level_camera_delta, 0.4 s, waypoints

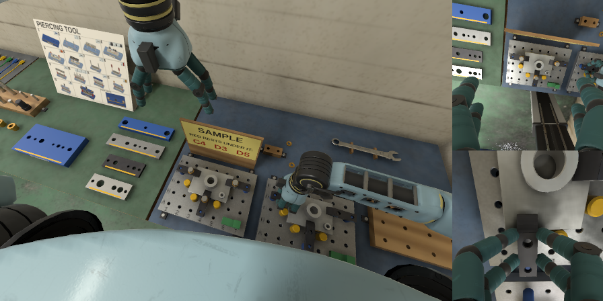R 191 591 155, 0 100 0, -29 0 -96, 17, tips 18 -17 130, 19 17 130, -19 17 130, -19 -17 130. L -95 257 261, 0 100 0, 99 0 -15, 112, tips 19 66 131, 19 -66 131, -19 -66 131, -19 66 131. Base. Camera 653, 0 87 49, 100 0 0

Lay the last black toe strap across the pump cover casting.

R500501500500500500509t500495500i500505500m500505500r500495500 L500500500500500500500 B500500500
